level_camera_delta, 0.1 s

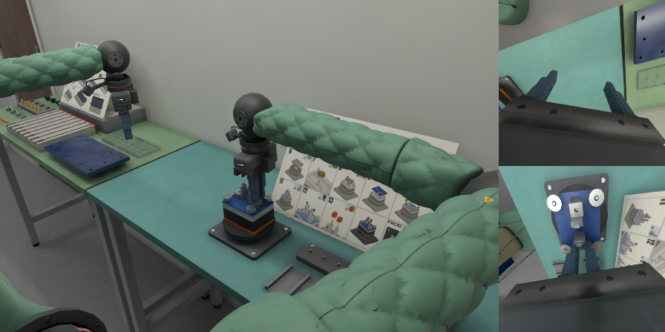R -6 505 823, 1 100 0, 59 0 81, 13. L -378 423 1088, 0 100 0, -29 0 96, 88. Camera 1487, -2 46 89, 100 5 0

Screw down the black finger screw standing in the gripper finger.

R501499502500453500487 L500500500
